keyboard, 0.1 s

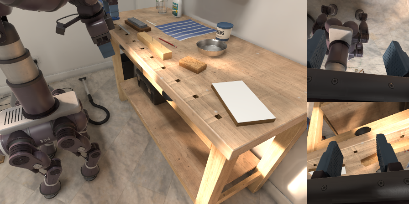R -159 248 572, 14 97 21, -35 -15 92, 56. L -207 233 952, 0 100 0, 45 0 -89, 94. Camera 587, -1 65 76, 100 2 0

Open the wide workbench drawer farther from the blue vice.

R> d5 f9 w4 i3 e2 l2
